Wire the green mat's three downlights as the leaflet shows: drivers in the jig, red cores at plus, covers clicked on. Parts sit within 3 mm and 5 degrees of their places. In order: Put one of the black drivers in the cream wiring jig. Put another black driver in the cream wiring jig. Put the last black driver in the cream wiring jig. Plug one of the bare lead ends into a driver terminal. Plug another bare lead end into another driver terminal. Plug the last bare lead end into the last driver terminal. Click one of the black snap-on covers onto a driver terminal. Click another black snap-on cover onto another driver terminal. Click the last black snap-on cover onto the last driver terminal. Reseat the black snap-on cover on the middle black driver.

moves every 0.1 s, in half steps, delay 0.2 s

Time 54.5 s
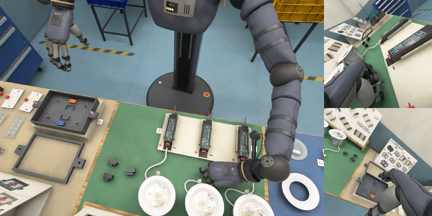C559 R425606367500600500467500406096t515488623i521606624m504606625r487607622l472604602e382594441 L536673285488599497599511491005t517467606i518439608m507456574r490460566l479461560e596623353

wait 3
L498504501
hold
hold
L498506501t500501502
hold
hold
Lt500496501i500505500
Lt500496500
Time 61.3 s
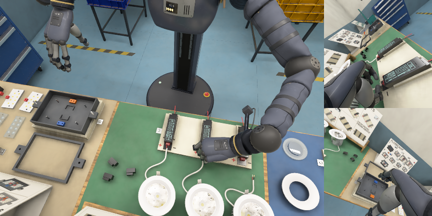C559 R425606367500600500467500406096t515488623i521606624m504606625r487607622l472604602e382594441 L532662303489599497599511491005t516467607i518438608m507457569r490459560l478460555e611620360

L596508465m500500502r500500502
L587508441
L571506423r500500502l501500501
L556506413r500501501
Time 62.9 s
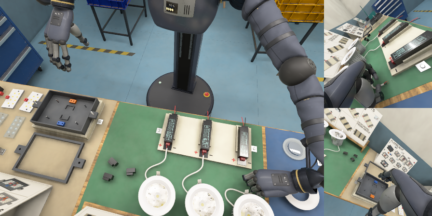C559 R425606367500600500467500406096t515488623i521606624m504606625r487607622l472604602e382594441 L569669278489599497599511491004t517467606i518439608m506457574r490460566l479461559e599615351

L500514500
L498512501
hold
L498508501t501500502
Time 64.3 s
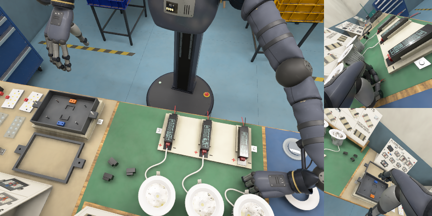C559 R425606367500600500467500406096t515488623i521606624m504606625r487607622l472604602e382594441 L569673278489599496599511492000t517463606i519445608m506457574r490460566l479461559e597616350

Lt501498499m500500498r500500498l500500499
Lt501497499i501504498l500500498
Lt501496499i501505498m500500497r500500498
Lr500499498l500500498
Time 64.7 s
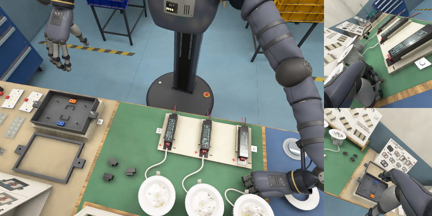C559 R425606367500600500467500406096t515488623i521606624m504606625r487607622l472604602e382594441 L568674278489599497599511492000t517463605i519447607m506457573r490460565l479460559e597616350

hold
Lt501495498i501506497m500500498r500499498
hold
L502506501t501493497i501508496m500499498r500500498l501499499
L502496501
L502486501
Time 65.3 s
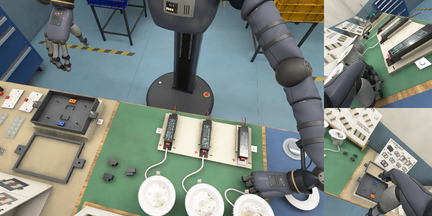C559 R425606367500600500467500406096t515488623i521606624m504606625r487607622l472604602e382594441 L568673278489599497599511492000t517462605i519447607m506457569r490459562l478460556e597616350

L500476500t502491495i502509494m500500499r500500499l500500499
L497472503e518488503
L485478513t502489495i502511494m500500498r500499499l500500499
L473488522
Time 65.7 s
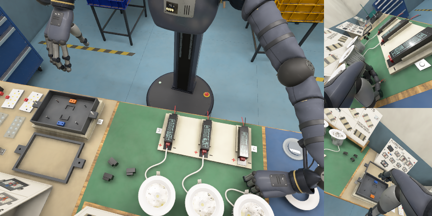C559 R425606367500600500467500406096t515488623i521606624m504606625r487607622l472604602e382594441 L569671278489599497599511492000t517463606i519447608m506456568r490459560l479460555e599616351

L467496529t502488494i502512493r500499499l500500499
L466500533t502486492i502513491m500500499r500500499
L476504530
L488506524t502485491i503514490m500500499r499500499l500499499
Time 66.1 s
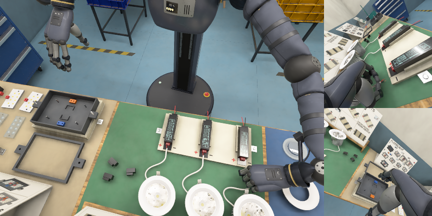C559 R425606367500600500467500406096t515488623i521606624m504606625r487607622l472604602e382594441 L564668282489599497599510492000t518462606i520448609m506456566r490458559l479460554e606617355

L496504516
Lt502484490i503515489m500500499r500499498l500499499
hold
Lt503483489i504516488m500499498l501500499
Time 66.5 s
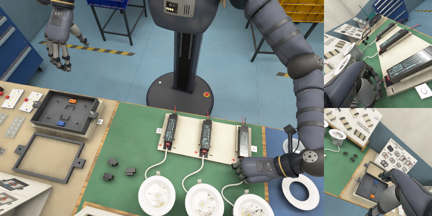C559 R425606367500600500467500406096t515488623i521606624m504606625r487607622l472604602e382594441 L560669288489599497599511492000t517463607i519448609m506456565r490458558l478459553e610619359

Lt502482489
L503500503t503481488i504517487
L506502507
L507502508t503480487i504518486
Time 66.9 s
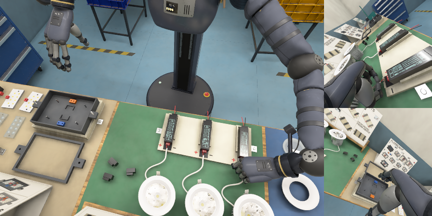C559 R425606367500600500467500406096t515488623i521606624m504606625r487607622l472604602e382594441 L560669288489599497599511492000t517463607i519448609m506455564r490457557l479459552e610619359

L503500510i505519485
L502500508t503480486
Lt503479486i504520484
L498502507
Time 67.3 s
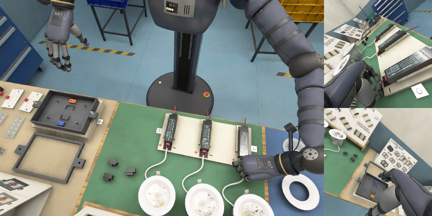C559 R425606367500600500467500406096t515488623i521606624m504606625r487607622l472604602e382594441 L561669289489599497599511492000t517462607i519447609m506455563r490457557l479459552e612619360

L495502512
L498502515
L503502518
L504500520
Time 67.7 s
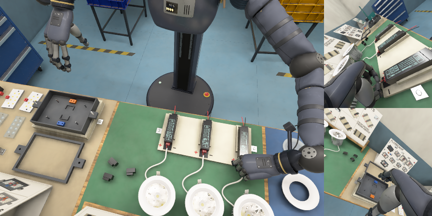C559 R425606366500600500467500406096t515488623i521606624m504606625r487607622l472604602e382594441 L561669290489599497599511492000t516462607i519447609m506455563r490457557l479459552e613619361

L504500522
L504502522t508480486i505520483r499499499l500500499
L504502522
hold
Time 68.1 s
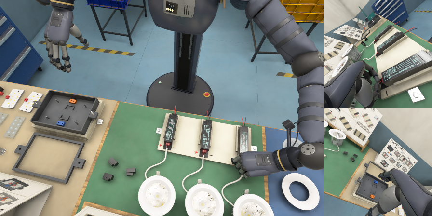C559 R425606366500600500467500406096t515488623i521606624m504606625r487607622l472604602e382594441 L561669292489599496599511492000t512461606i519447610m506455563r490457557l479459552e615619362

hold
hold
hold
L500502506t505489494i502512492
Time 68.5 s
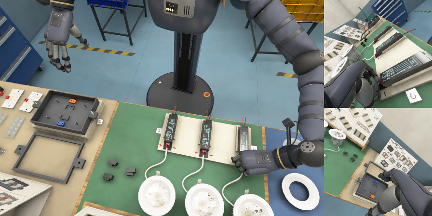C559 R425606366500600500467500406096t515488623i521606624m504606625r487607622l472604602e382594441 L561669293489599496599511492000t512461606i519447610m506455563r489456556l478459551e617619363

L498500501t501500500i500501500
Lt500502500i500498500
Lt500503500i499497500
L500500500t499504500i499495500
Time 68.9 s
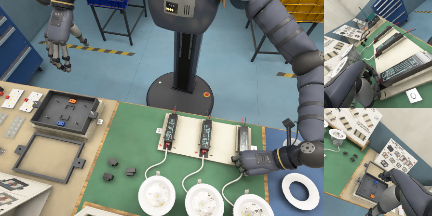C559 R425606366500600500467500406096t515488623i521606624m504606625r487607622l472604602e382594441 L561669293489599497599511492000t513461606i520447610m506455563r489456556l478459551e616620363

L499498498t501507501i499492500m500501503r500501502l500501501
L499482498t503504500i499494499m500501506r500502506l501502505
L494464500t504501500m500502507r500501504l501502505
L475458499t504499500i500499499m500500506r501503504l501502504
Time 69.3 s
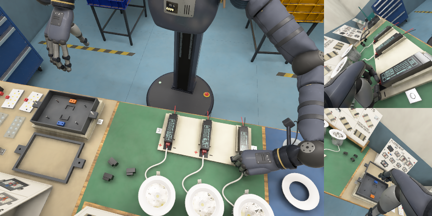C559 R425606367500600500467500406096t515488623i521606624m504606625r487607622l472604602e382594441 L561669293489599497599511492003t512466607i518442610m506455564r490457556l478459551e616620363

L453460497i500500499m500500505r500501504l500500504
L444468495m500500502r500502503e480490481
L447476497m500500502r500500502e480490481
L460484499r500500502l500500501
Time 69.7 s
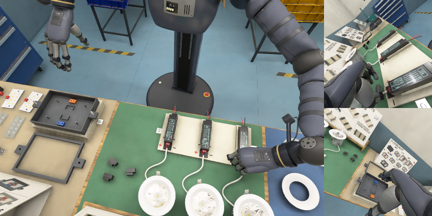C559 R425606367500600500467500406096t515488623i521606624m504606625r487607622l472604602e382594441 L555660293489599497599511492005t517467607i518438608m506456572r490460563l479461557e614618361

L475490499
L487496500
hold
hold
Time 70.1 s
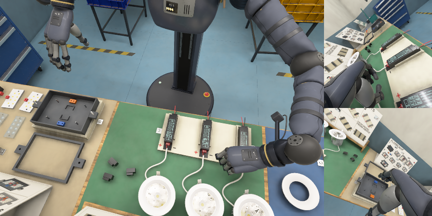C559 R425606367500600500467500406096t515488623i521606624m504606625r487607622l472604602e382594441 L546657292489599497599511492005t517467607i518438608m506457574r490460566l478461559e611616358

hold
hold
R500504500e500506500 L502498499e502502499
R500512500e500514500 Le501508498
R500522500e500522500 L500498500e501514498
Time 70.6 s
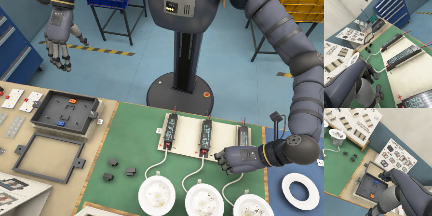C559 R425606367500600500467500406096t515488623i521606624m504606625r487607622l472604602e382594441 L546656292489599497599511492005t517467607i518438608m506457574r490460566l478461559e610616358

R500528500e500528500 Le501516496
R500532500e500534500 Le501520496
R500534500e500536500 Le501522496
R501534502e500536500 Le501522496
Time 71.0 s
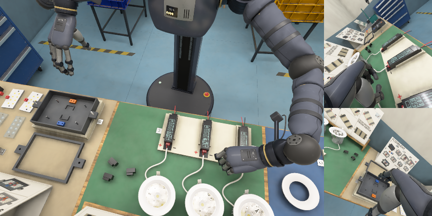C559 R425611367500600500467500406096t515488623i521606624m504606625r487607622l472604602e382599441 L546656292489599497599511492005t517467607i518438608m506457574r490460566l478461559e611619357

R501532502e500532500 Le501522496
R500528500e500528500 L500500500e499518496
R500520500e500520500 Le499514496
R500512500e500512500
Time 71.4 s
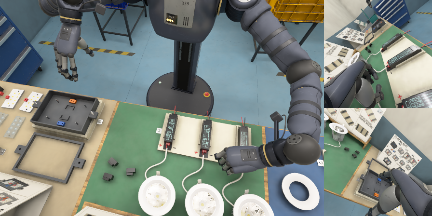C559 R425619367500600500467500406096t515488623i521606624m504606625r487607622l472604602e382608441 L546656292489599497599511492005t517467607i518438608m506457574r490460566l478461559e611625356

hold
hold
hold
hold
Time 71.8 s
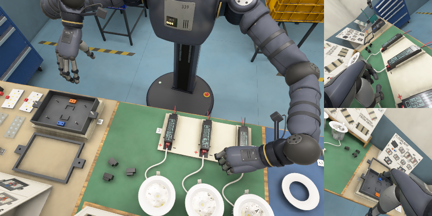C559 R425621367500600500467500406096t515488623i521606624m504606625r487607622l472604602e382609441 L546656292489599497599511492005t517467607i518438608m506457574r490460566l478461559e611626356

Lt500501500i500500501
Lt501506507i499493509
Lt501517516i497477517
Lt500533517i497464514
Lt498536509i499467505
Lt498526500i501483499
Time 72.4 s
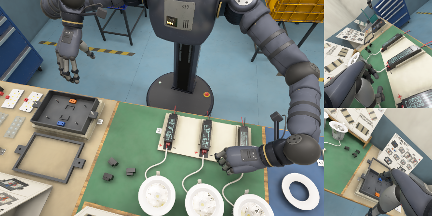C559 R425621367500600500467500406096t515488623i521606624m504606625r487607622l472604602e382609441 L546656292489599497599511492017t518474615i516428619m506457574r490460566l478461559e611626356

Lt498513497i501493498
hold
hold
hold
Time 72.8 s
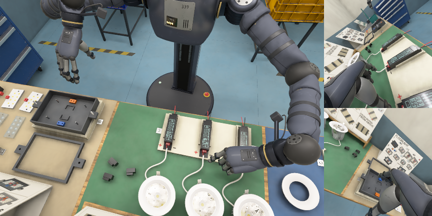C559 R425621367500600500467500406096t515488623i521606624m504606625r487607622l472604602e382609441 L546656292489599497599511492070t516511623i515396624m506456574r490460566l478461559e611626356

hold
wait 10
L488478503t500487502i500513502
L473460508499500498500t500482502i500519502
L442466515501498496500t500484501
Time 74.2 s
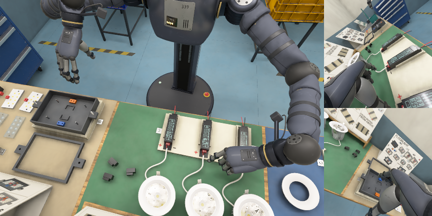C559 R425621367500600500467500406096t515488623i521606624m504606625r487607622l472604602e382609441 L546656292489599497599511492071t515512623i515395624m506456574r490460566l478461559e611626356

L413482522501494496500t500488500i500512500
L397496518501494498500t499487500i499512500
L393502511501494498500t500487500i500511500
L392504502501494496500t500489499i500508499m500500499r500500499e433496470
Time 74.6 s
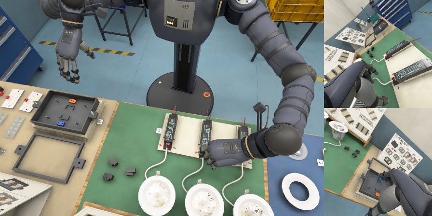C559 R425621367500600500467500406096t515488623i521606624m504606625r487607622l472604602e382609441 L531650296492600497600508495040t515492624i515416625m506456574r490460566l478461559e606625353

L391504499501494496500t500500499i500503500m500500501r500500501e424492470
L391504497501494498500t500501500i500502500r500500501e417494474
L393504496501496498500t501488498i502515497m500500499r500500499l501500499e412492478
L393504490499496496500t500498500i499500500m499500500r500499500l501500500e405486482
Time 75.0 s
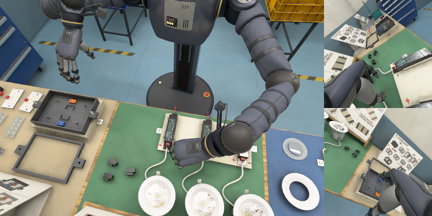C559 R425621367500600500467500406096t515488623i521606624m504606625r487607622l472604602e382609441 L507651296495600498600505499026t515482624i515426625m506457574r490460566l478461559e591625346

L394504485499494496500i499496501r500499500
L394504481501494496500m500500501r500500501l500500501
L398506474501494498500
L411518472499496498500t500501501
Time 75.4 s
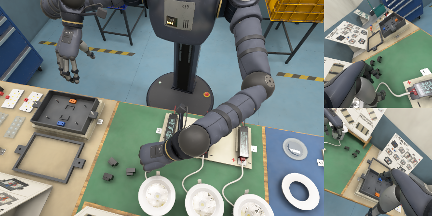C559 R425621367500600500467500406096t515488623i521606624m504606625r487607622l472604602e382609441 L483652294498600500600502503023t515479624i515427625m506457574r490459566l479461559e569622342

L431532477499498498500
L461536487
L486532496498498501500
L501520498
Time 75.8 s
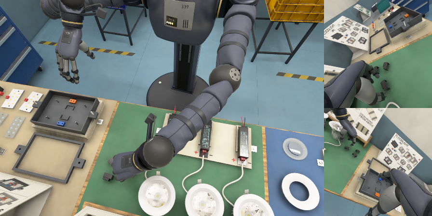C559 R425621367500600500467500406096t515488623i521606624m504606625r487607622l472604602e382609441 L465657289500600501600500505025t515481625i515426626m506457574r490460567l479461560e543615345

hold
hold
hold
L499514498500502500500
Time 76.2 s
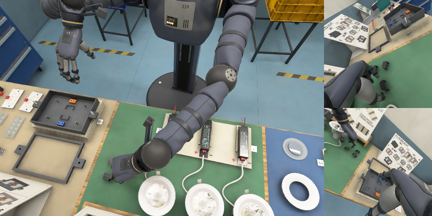C559 R425621367500600500467500406096t515488623i521606624m504606625r487607622l472604602e382609441 L464660288500600500600500506025t515481625i515426626m506457574r490460567l479461560e540616346

L499528498
L498530499
L498522501
L500512500
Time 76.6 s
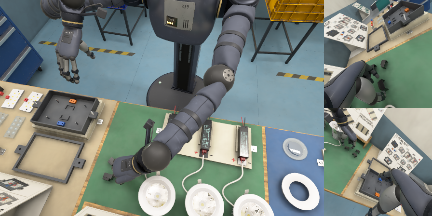C559 R425621367500600500467500406096t515488623i521606624m504606625r487607622l472604602e382609441 L464664288500600500600500505025t515481625i515426626m506457574r490460567l479461560e538617347

hold
hold
hold
hold
Lt500495500i500505500
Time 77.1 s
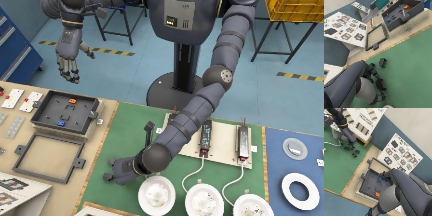C559 R425621367500600500467500406096t515488623i521606624m504606625r487607622l472604602e382609441 L464666288500600500600500505025t515481625i515426626m506457574r490460567l479461560e538618347

Lt500494500i500506500
Lt500494500i500507500
Lt500495500i500507500
Lt500499499i500502499
Lt501489497i502512497m500500499r500500498l500500499
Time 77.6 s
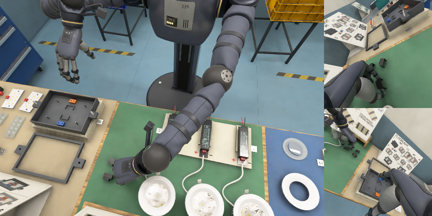C559 R425621367500600500467500406096t515488623i521606624m504606625r487607622l472604602e382609441 L464666288500600500600500505017t515476625i515432626m506457574r490460567l479461560e538618347

Lt502478493i503521493m500500497r500500497l501500497
Lt503471490i505528489r500500497
L501496502m500500497r500500497l501499497
L504474501500502500500m500500497r500500497
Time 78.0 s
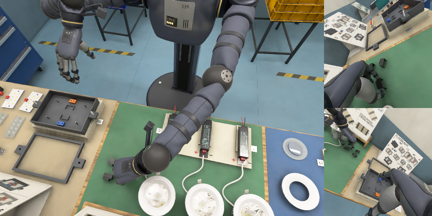C559 R425621367500600500467500406096t515488623i521606624m504606625r487607622l472604602e382609441 L464666288500600500600500505014t515474624i516434625m506456573r490460564l479461558e538618347

L513452502t507473491i492527488m500500497r500500497l500500498
L540444509498504501500t512475491i490526488m500500497r500500497l500500498
L570450517500508500500t515475491m500500497l500500498e599506475
L592466521502510499500i502526489m500500497r500499497l500499498
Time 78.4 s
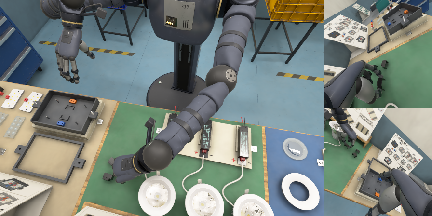C559 R425621367500600500467500406096t515488623i521606624m504606625r487607622l472604602e382609441 L466659289500600500600500504011t508471623i522435626m506456569r490460561l479460555e540617346

L602480522502512499500t505471490i505525491m500500497l500499498
L605488523500512500500t499471490m500500497r500499498l500499498
L605490525500512500500
L607492525502512499500t498473490i502527489m500499498r499499499l500499499
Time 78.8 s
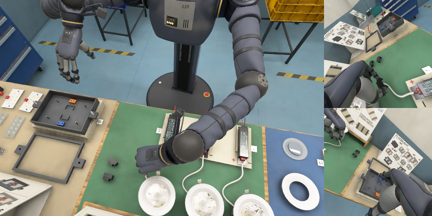C559 R425621367500600500467500406096t515488623i521606624m504606625r487607622l472604602e382609441 L487652293500600499600500496013t522474624i516434625m506456565r490459558l478459552e564620342

L607492525504512499500
L605492525502514499500i500529488r500499499e587500520
L603494524502512499500
L594508520502510499500
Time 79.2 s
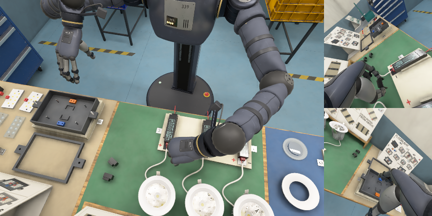C559 R425621367500600500467500406096t515488623i521606624m504606625r487607622l472604602e382609441 L510650298500600499599500487013t518473624i520433626m506455563r490458557l478458551e585624344

L576522517502510499500t506473491i495529487r500499499
L545530510t509474491i494530487
L516530504502502499500t511473491i496530487
L502518501t509472490i500528488
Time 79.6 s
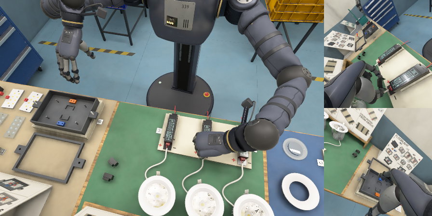C559 R425621367500600500467500406096t515488623i521606624m504606625r487607622l472604602e382609441 L529653303500600499598500480013t514473624i522434626m506455562r490457556l478458551e601625350

L500506500t504472490i502526489
hold
Lt498472490i504525490
L500500500500502500500
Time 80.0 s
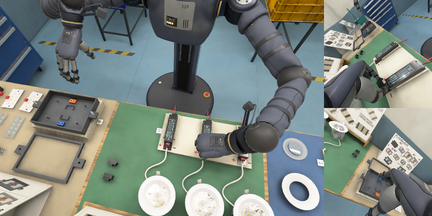C559 R425621367500600500467500406096t515488623i521606624m504606625r487607622l472604602e382609441 L529656303500600499598500479013t524473624i515435625m506455562r490457556l478458551e603626351

L500502500494512502500t496472490
L499504498490522501500
L499506498488528501500
L499506498488528501500i503527489
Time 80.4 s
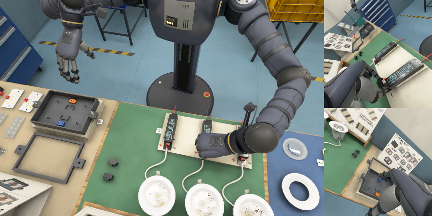C559 R425621367500600500467500406096t515488623i521606624m504606625r487607622l472604602e382609441 L529656303499600497596500473014t522473624i517434625m506455562r490457556l478458551e603627351

L500506500490520503500
L500502500494512502500
L500500500498506501500
Lt499473490
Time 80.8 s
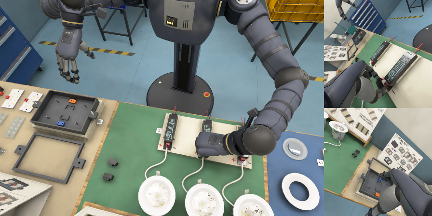C559 R425621367500600500467500406096t515488623i521606624m504606625r487607622l472604602e382609441 L529658302497599489590498457014t520473624i515434625m506455562r490457556l478458551e601627351

hold
hold
L501506504500488500500
L502512506500480500500t499473490
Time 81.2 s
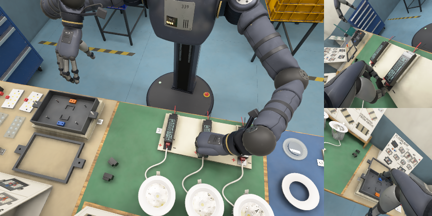C559 R425621367500600500467500406096t515488623i521606624m504606625r487607622l472604602e382609441 L529658302496599489589498455014t519473624i515434625m506455562r490457556l478458551e601627351

L503518503500486500500
L501522502
L501522502
L500516500
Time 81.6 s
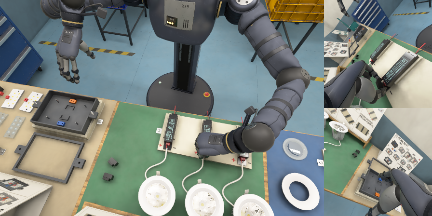C559 R425621367500600500467500406096t515488623i521606624m504606625r487607622l472604602e382609441 L530661303498599488593498465014t517473624i515434625m506455562r490457556l478458551e604629352

L500508500
hold
hold
hold
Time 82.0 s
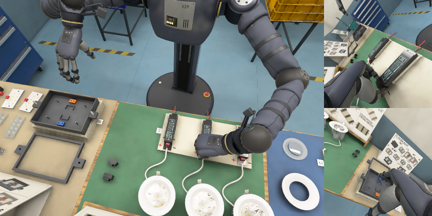C559 R425621367500600500467500406096t515488623i521606624m504606625r487607622l472604602e382609441 L529663303497599488593498464014t516474624i515434625m506455562r490457556l478458551e604630353

L501512502
L501520502e505500503
L500524500
L502528499
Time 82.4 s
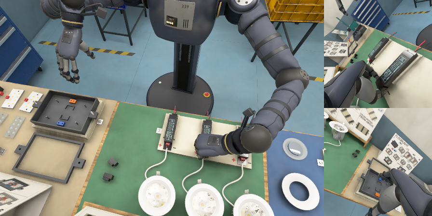C559 R425621367500600500467500406096t515488623i521606624m504606625r487607622l472604602e382609441 L529664303497599488593498465014t516474624i515435625m506455562r490457556l478458551e604630353

L502528499
hold
L502520499
L501512498
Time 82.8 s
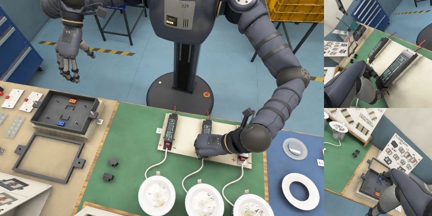C559 R425621367500600500467500406096t515488623i521606624m504606625r487607622l472604602e382609441 L529664303497599487594499465014t516475624i515435625m506455562r490457556l478458551e605630353

L501506498
L502504499
L502504499
hold
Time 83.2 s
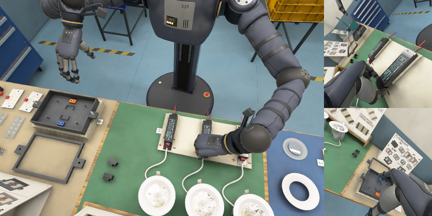C559 R425621367500600500467500406096t515488623i521606624m504606625r487607622l472604602e382609441 L529664303497599488593498464014t516475624i515435625m506455562r490457556l478458551e604629353

hold
L500500500500500500500
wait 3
Lt501482495i503516495
Lt500497499i500503499
Lt500501500i500499500
Lt500503500i500498500
Lt500503500i500497500
Lt500505500i500495500m500500502r500501501l500501501
